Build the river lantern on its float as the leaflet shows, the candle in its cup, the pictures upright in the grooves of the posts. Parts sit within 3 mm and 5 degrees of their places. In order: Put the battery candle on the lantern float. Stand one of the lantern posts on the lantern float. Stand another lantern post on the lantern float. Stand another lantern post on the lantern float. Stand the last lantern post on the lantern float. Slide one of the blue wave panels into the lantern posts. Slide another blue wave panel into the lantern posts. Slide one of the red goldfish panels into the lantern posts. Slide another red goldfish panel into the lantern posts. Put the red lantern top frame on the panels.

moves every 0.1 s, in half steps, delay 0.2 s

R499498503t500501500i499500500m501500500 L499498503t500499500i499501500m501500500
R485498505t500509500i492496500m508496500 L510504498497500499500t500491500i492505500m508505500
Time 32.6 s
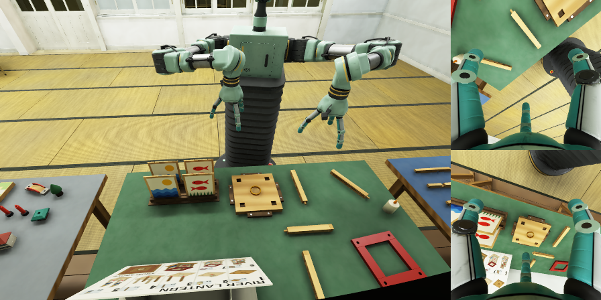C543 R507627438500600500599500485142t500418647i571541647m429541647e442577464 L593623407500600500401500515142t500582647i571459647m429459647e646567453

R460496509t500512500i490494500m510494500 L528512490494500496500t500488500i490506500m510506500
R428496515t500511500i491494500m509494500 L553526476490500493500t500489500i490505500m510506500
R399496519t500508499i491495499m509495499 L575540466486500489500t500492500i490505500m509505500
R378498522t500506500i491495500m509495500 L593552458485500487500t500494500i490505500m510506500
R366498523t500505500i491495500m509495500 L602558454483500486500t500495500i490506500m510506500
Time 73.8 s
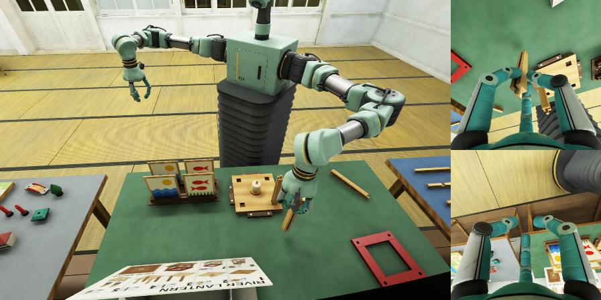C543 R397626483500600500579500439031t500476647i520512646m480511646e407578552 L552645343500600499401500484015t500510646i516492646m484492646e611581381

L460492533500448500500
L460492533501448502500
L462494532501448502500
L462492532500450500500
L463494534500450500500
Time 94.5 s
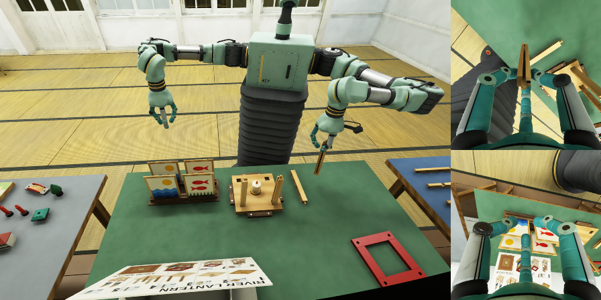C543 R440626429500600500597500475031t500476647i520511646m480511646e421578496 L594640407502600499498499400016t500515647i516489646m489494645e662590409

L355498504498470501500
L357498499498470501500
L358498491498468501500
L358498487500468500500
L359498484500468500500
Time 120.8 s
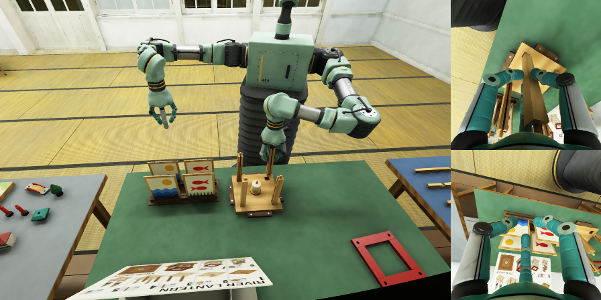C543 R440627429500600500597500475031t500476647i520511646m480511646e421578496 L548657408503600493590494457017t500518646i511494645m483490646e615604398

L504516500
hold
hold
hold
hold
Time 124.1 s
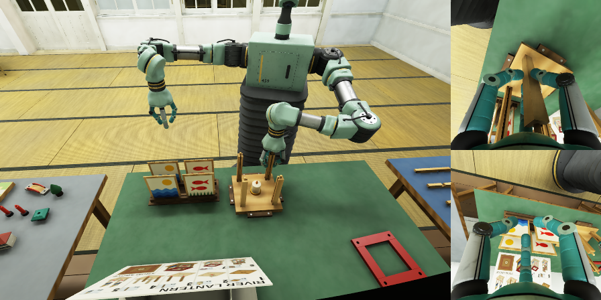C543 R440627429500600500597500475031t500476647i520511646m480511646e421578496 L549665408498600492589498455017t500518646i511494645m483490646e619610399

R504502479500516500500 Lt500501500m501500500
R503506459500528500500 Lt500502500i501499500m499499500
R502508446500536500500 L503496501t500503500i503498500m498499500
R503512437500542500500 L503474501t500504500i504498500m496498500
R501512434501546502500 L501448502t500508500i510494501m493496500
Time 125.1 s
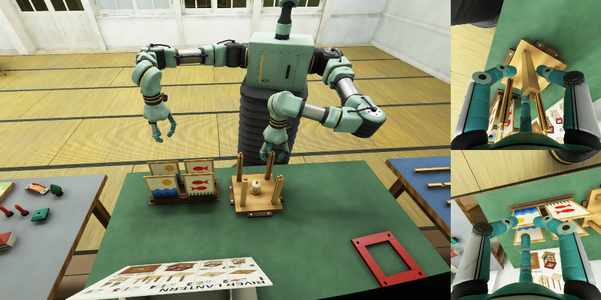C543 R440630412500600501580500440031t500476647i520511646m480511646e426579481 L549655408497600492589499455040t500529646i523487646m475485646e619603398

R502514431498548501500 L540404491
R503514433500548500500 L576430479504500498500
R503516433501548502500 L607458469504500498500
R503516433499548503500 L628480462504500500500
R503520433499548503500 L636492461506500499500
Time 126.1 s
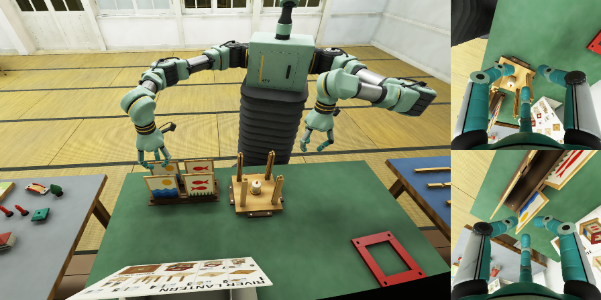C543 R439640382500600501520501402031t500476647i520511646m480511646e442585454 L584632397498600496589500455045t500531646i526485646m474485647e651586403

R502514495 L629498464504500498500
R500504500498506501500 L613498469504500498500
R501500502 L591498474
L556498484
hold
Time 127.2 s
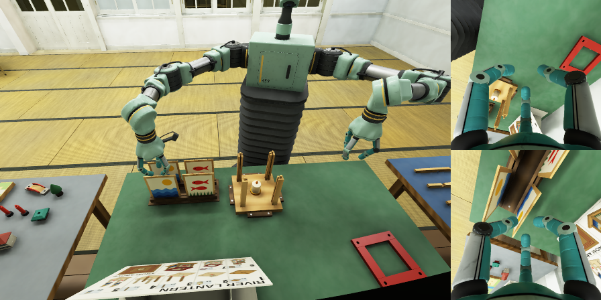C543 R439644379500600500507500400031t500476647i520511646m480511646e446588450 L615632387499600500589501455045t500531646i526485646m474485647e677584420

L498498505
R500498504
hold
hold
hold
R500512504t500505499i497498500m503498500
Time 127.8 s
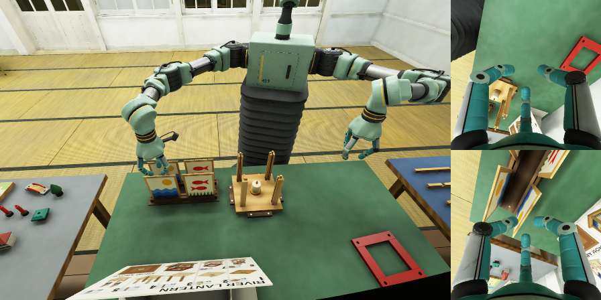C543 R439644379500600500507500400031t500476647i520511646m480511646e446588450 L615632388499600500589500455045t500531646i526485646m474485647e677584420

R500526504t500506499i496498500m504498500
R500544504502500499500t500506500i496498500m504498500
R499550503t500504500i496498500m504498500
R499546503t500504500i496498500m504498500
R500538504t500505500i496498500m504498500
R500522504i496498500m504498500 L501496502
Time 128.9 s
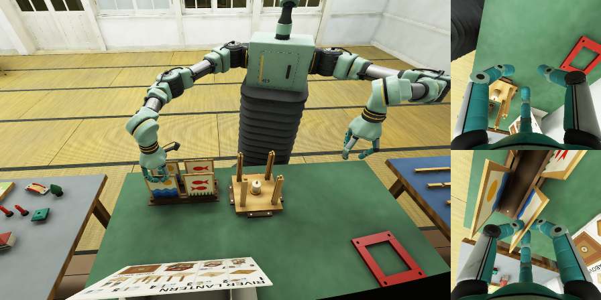C543 R439656379500600501507501400008t500489647i511506647m489506647e447594449 L615632388499600500589501455045t500531646i526485646m474485647e677584420

Rt500499499m506496499
Rt500507497i493496496m506496496
Rt500516493i483490490m515491489
R502494504t500522488i476485482m522486481
R502474504t500522487i476485481m523485479
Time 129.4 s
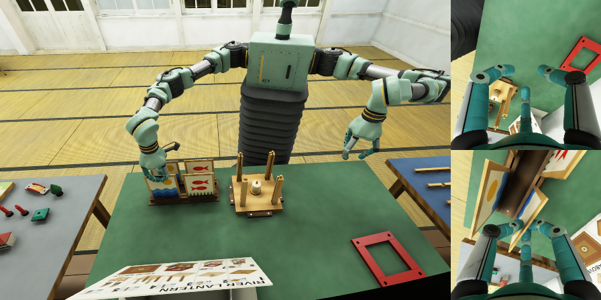C543 R439656379500600501507501400005t500487647i509506647m494504647e447594449 L615632388499600500589501455045t500531646i526485646m474485647e677584420

R502448504m523485480
R501416502498490501500
R501394502500480500500
R502374504500468500500
R503362503500462500500
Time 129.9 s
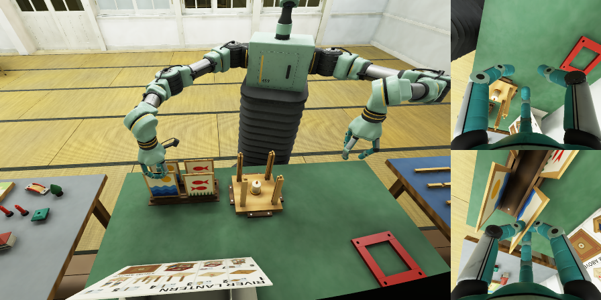C543 R439649379500600500508500400000t500491646i506504645m495504646e446591450 L615632388499600500589500455045t500531646i526485646m474485647e677584420

R509358505501458502500
R518358505501458502500
R543368507501456502500
R570382510500456500500
R600410512500456500500
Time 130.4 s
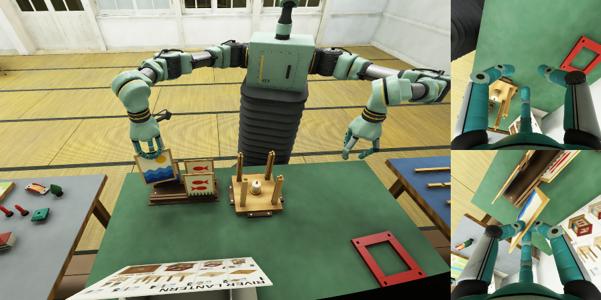C543 R440622379499600500533500406000t500491646i506504645m495504646e448573449 L615632388499600500589500455045t500531646i526485646m474485647e677584420

R621436516500456500500
R635464516501458502500
R641480516503458501500
R643492517502458499500
R643494517502456499500
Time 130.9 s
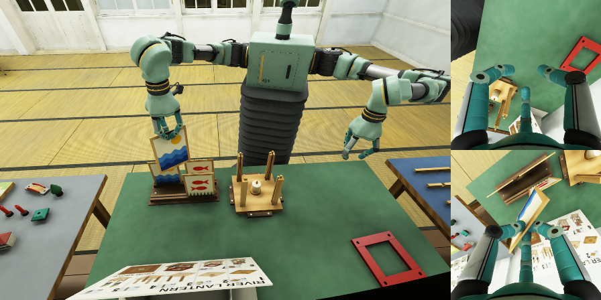C543 R460604381498600500561501421000t500491646i506504645m495504646e451562449 L615632388499600500589501455045t500531646i526485646m474485647e677584420

R643496517500456500500
R642494517500456500500
R642496517502456499500
R643496517502456499500
R643496515502456499500
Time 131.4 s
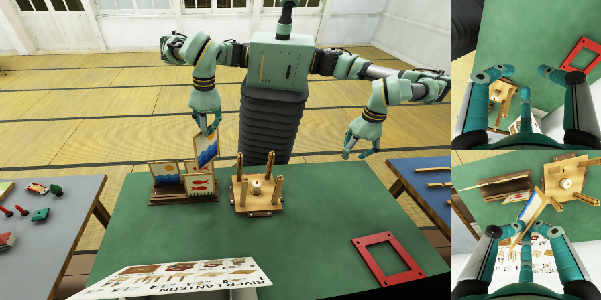C543 R489603383497600500582502443000t500491646i506504645m495504646e458560444 L615632388499600500589501455045t500531646i526485646m474485647e677584420

R643494515500456500500
R642494517500456500500
R642494517500456500500
R639498516502458499500
R636500515502458499500e603504465
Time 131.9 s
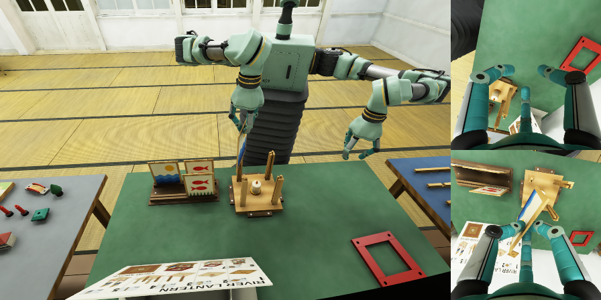C543 R519603386497600500596503472000t500491646i506504645m495504646e473558436 L615632388499600500589501455045t500531646i526485646m474485647e677584420

R620506514502464499500
R600512512500468500500
R566514510500478500500
R536514508499486498500
hold
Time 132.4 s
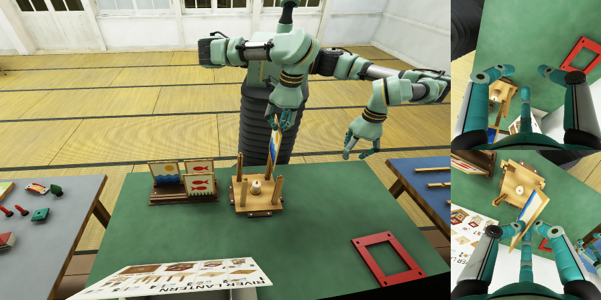C543 R546604388497600501600503500000t500491646i506504645m495504646e493558429 L615632388499600500589501455045t500531646i526485646m474485647e677584420

R502504505
hold
hold
hold
hold
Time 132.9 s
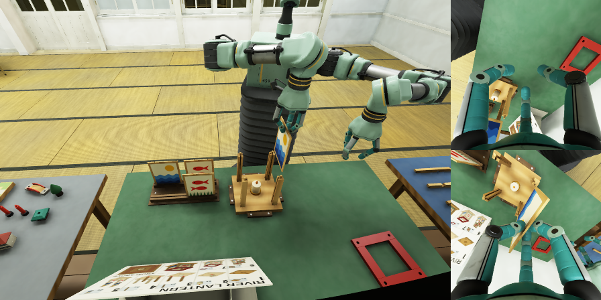C543 R551606389497600500600503506000t500491646i506504645m495504646e496560428 L615632388499600500589501455045t500531646i526485646m474485647e677584420

hold
R495498502
hold
hold
hold
hold
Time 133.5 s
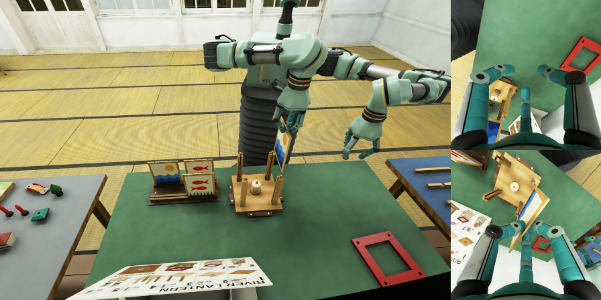C543 R551606389497600500600503506000t500491646i506504645m495504646e495560428 L615632388499600500589501455045t500531646i526485646m474485647e677584420

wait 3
R496500506500498500500
R495504509500496500500
R495506509
R496510506
R499512503
R499516503
R499518503
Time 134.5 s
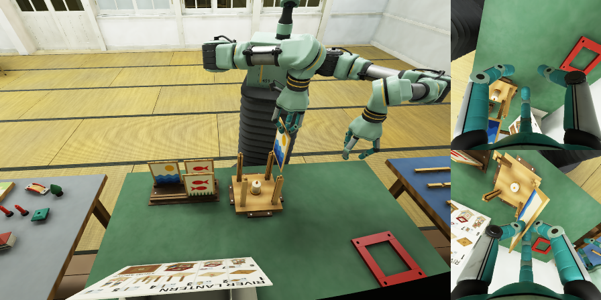C543 R551607389497600500600503508000t500491646i506504645m495504646e494561428 L615632388499600500589501455045t500531646i526485646m474485647e677584420

R499518503
R497514503
R497512503
R498512505
R500514504
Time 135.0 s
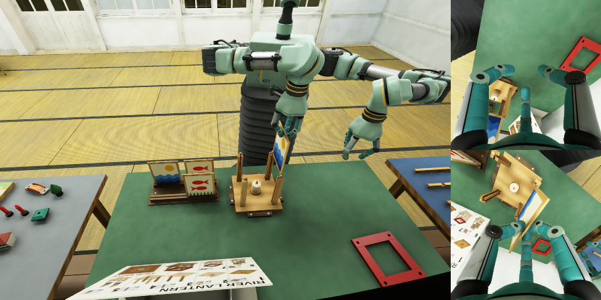C543 R551611389497600500600503508000t500491646i506504645m495504646e494563428 L615632388499600500589501455045t500531646i526485646m474485647e677584420

hold
R499504503
hold
hold
hold
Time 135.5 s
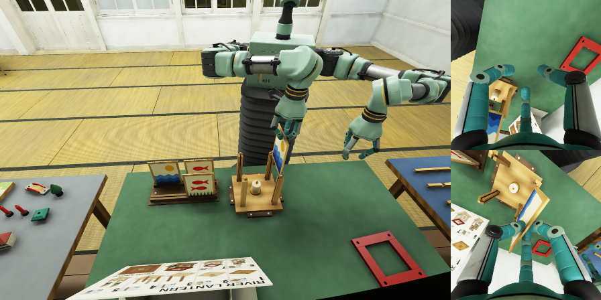C543 R551614389497600500600503508000t500491646i506504645m495504646e494565427 L615632388499600500589501455045t500531646i526485646m474485647e677584420

R497520503
R497546503
R497580503
R497602503
R498618501
R499624503
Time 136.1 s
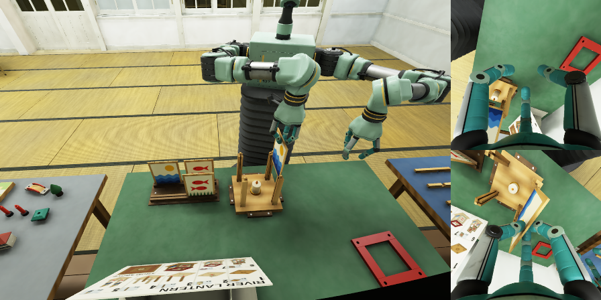C543 R551620389497600500600503508000t500491646i506504645m495504646e493570426 L615632388499600500589501455045t500531646i526485646m474485647e677584420

R499618503500502500500
R498604505
R497576503
R497552503
R499526503
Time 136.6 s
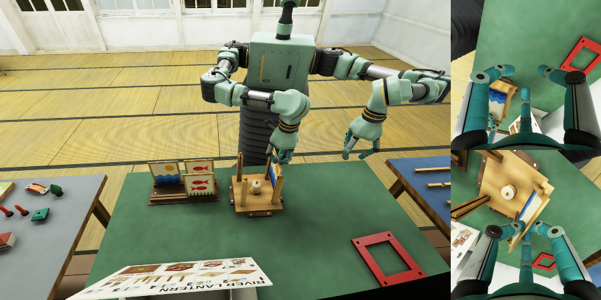C543 R551645389497600501600503507000t500491646i506504645m495504646e492587425 L615632388499600500589501455045t500531646i526485646m474485647e677584420

R499510503
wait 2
R499498503t500516491i482489487m518489486
Rt500506497i494496496m506496496
R497500503t500499500i501500500m499500500
R497496503t500498500i502501500m498501500
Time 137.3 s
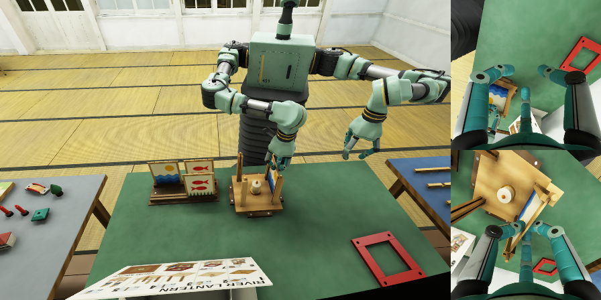C543 R551652389497600500600503507000t500491646i506504645m495504646e491591425 L615632388499600500589501455045t500531646i526485646m474485647e677584420

R497480503t500497500i503501500m498501500
R499460503t500496500i503501500m497502500
R499432503t500492499i507503500m491504500e505464498
R499416503t500494500i507503501
R500412504
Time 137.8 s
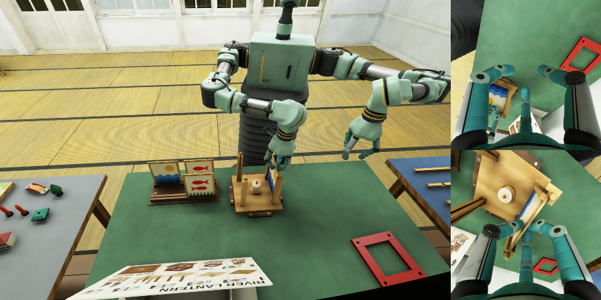C543 R550650389497600501600503507006t500487647i509506646m492506646e491590425 L615632388499600500589501455045t500531646i526485646m474485647e677584420

R499420503
R499444503
hold
hold
hold
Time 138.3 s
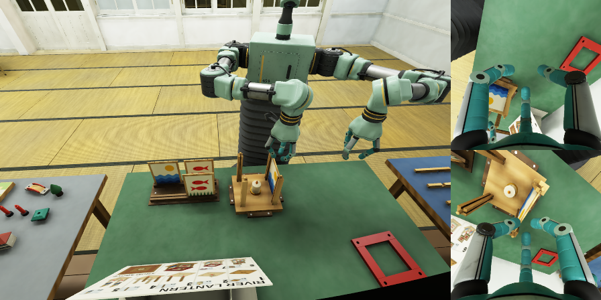C543 R551634389497600500600503507021t500481647i515509646m484510646e492580425 L615632388499600500589501455045t500531646i526485646m474485647e677584420

hold
B501498495
B503493481
B506487463
B508482448
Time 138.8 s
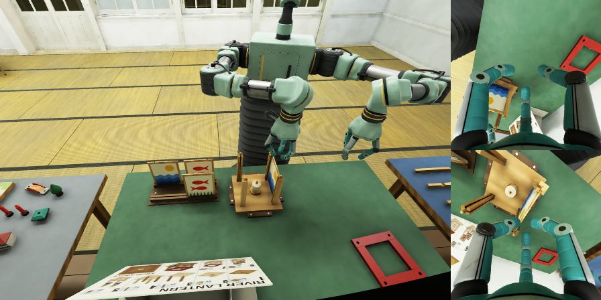C543 R549633389497600500600503506021t500481647i516509646m484510646e491579425 L614632387499600500589501454045t500531646i526485646m474485647e676584419

Ri501500500 B509479442
B509481447
B507486461
B503493480
hold
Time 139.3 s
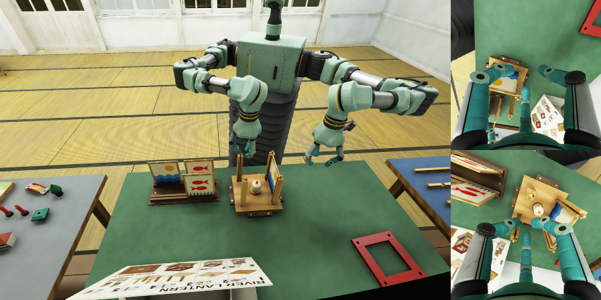C543 R519633392498600501599502490022t500480647i516509646m484510646e468579438 L582632379500600500580500440045t500531646i526485646m474485647e649584400

hold
L504500500500500500500
hold
hold
hold
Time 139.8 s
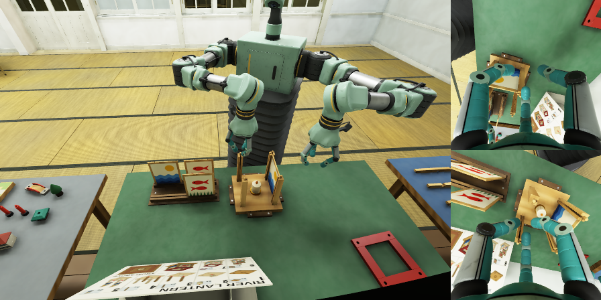C543 R516633394497600501599503487022t500480647i516509646m484510646e465579441 L578632379499600500578501438045t500531646i526485646m474485647e645584398

hold
hold
hold
hold
hold
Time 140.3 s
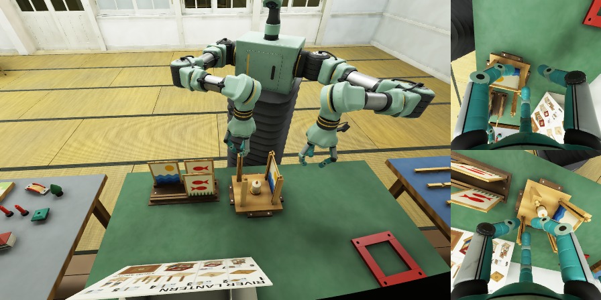C543 R514633394497600501599503486022t500480647i516509646m484510646e464579441 L577632379500600500578500437045t500531646i526485646m474485647e644584398

hold
R476498506500502500500t500496500i504503500m496502500
R455500507500506500500
R421502509499510498500
R397504511499512498500
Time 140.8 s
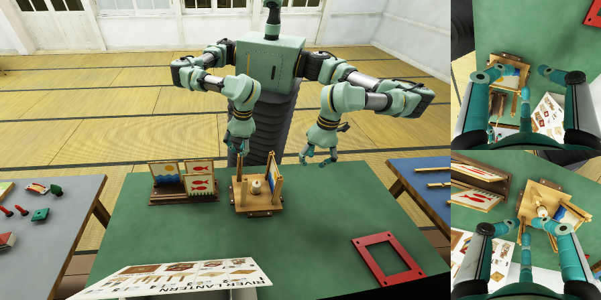C543 R513633394497600501599503486025t500479647i518510646m483511646e464579441 L577632379500600500578500437045t500531646i526485646m474485647e644584397

R378506511499514498500
R372506512499514498500
R370506513499514498500
R370506513500514500500
R370506513500516500500
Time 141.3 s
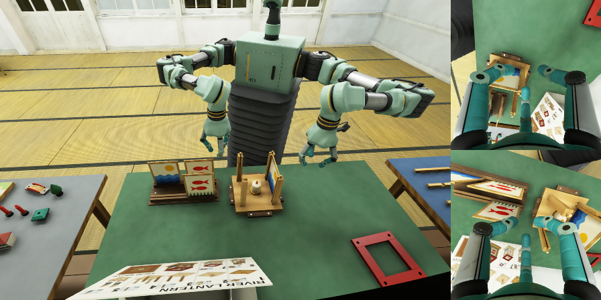C543 R494634395498600501598502478030t500477647i520512646m480512646e450580449 L577632379500600500578500437045t500531646i526485646m474485647e644584398

R368508513498516501500
R368508513497516499500
R368510513499514498500
R370512513499514498500
R373516511500514500500
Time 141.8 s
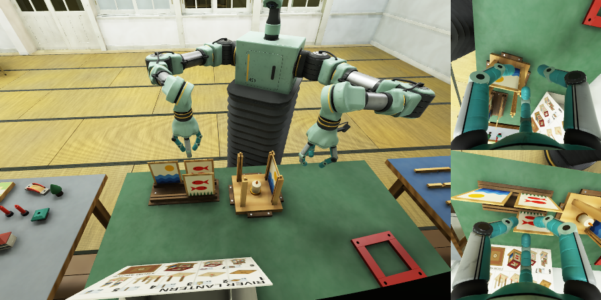C543 R464636397499600500594501466031t500477647i520512646m480512646e436581460 L577632379500600500578500437045t500531646i526485646m474485647e644584398

R389524511500514500500
R410530510500512500500
R441532509
R468526506498506501500
R486516504
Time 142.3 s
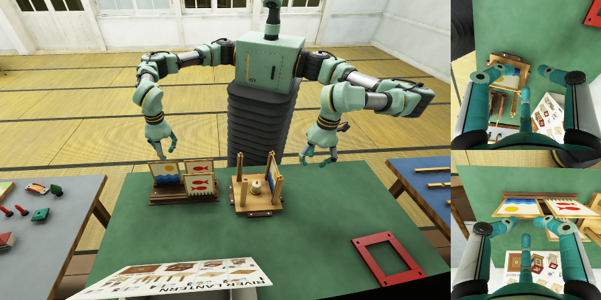C543 R440641399501600501591500458031t500477647i520512646m480512646e429583468 L577632379500600500578500437045t500531646i526485646m474485647e644584398

hold
R501500502
hold
hold
hold
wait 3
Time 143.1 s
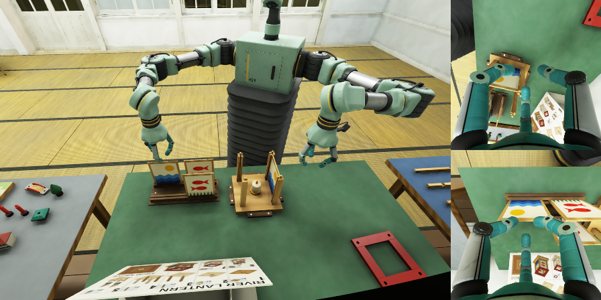C543 R438645399500600500590500456031t500477647i520512646m480512646e428586469 L577632379500600500578500437045t500531646i526485646m474485647e644584398

R501512502t500505500i496497500m503498500
R501526502
R500542504t500505500m503498500
R500548504t500505500i496498500m504498500
R500546504t500505500i496498500m504498500
R499538503t500505500i496498500m504498500
R501522502t500505500i496498500m504498500
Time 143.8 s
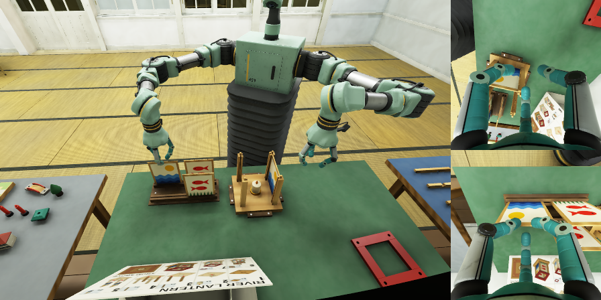C543 R438649399500600500590500456022t500482647i517509647m483510646e428589469 L577632379500600500578500437045t500531646i526485646m474485647e644584398

Rt500505500i496498500m504497500
Rt500505500i496497500m504497500
Rt500505500i495497500m504497500
Rt500501500i495497500m500499500
Ri495497500
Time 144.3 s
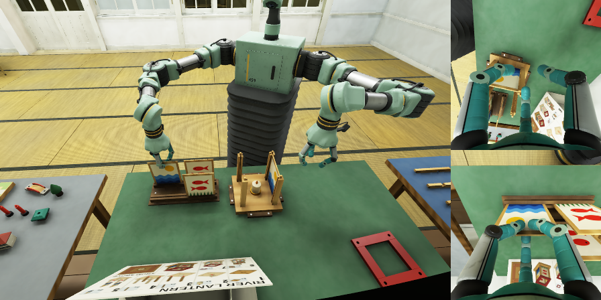C543 R438656399500600500590500456008t500490647i511506647m489507647e428592469 L577632379500600500578500437045t500531646i526485646m474485647e644584398

Rt500505497i495498497m506497497
Rt500514493i487493491m517491490
Rt500520488i478488482m525486483
R500494504t500521487i476486480m527484480
R500476504m526484480
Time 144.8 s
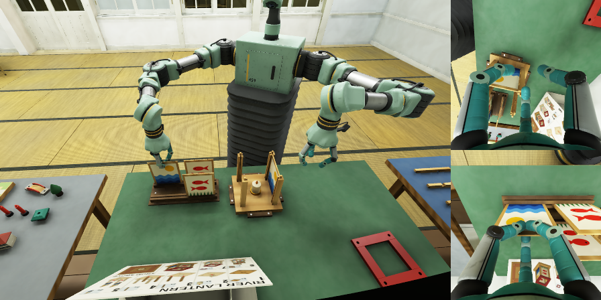C543 R438656399500600500590500456002t500492647i507503647m489506647e428592469 L577632379500600500578500437045t500531646i526485646m474485647e644584398

R499452503500498500500
R501428502500490500500
R501410502500480500500
R502396504500468500500
R502386504500458500500
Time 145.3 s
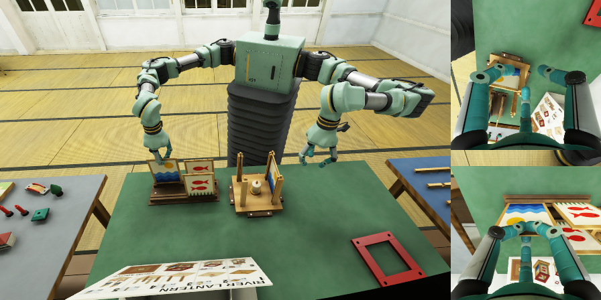C543 R438650399500600500590500457000t500494646i505503646m491506646e428589469 L577632379500600500578500437045t500531646i526485646m474485647e644584398

R510382502500454500500
R518382501500452500500
R536390497499452498500
R554398493499452498500
R575416491500452500500
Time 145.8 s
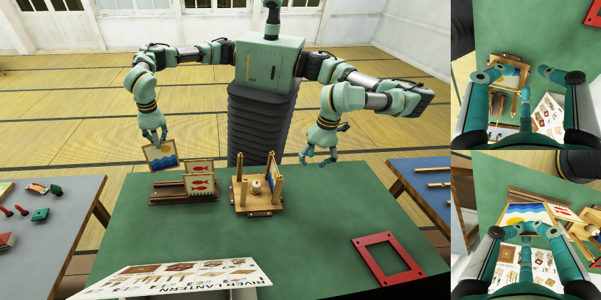C543 R439628399500600500599500484000t500494646i506503646m491506646e429574469 L577632379500600500578500437045t500531646i526485646m474485647e644584398

R590432490500454500500
R604450488500454500500
R611466488501454497500
R614474486499452498500
R614482486499452498500
